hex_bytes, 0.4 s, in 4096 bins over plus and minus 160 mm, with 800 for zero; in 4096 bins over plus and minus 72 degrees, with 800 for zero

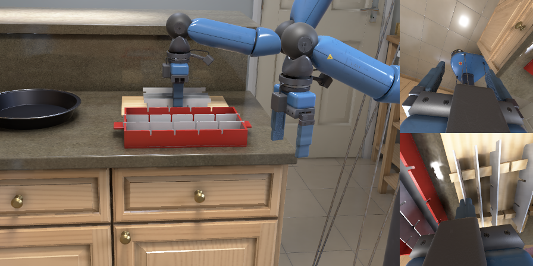R -50 468 1506, 0 100 0, -13 0 99, 2. L 210 421 1084, 0 100 0, -37 0 93, 94. Base. Camera 507, 1 35 94, 100 -3 0

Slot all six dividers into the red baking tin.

7F78037AC800800800FFF800800800800800800000800800800
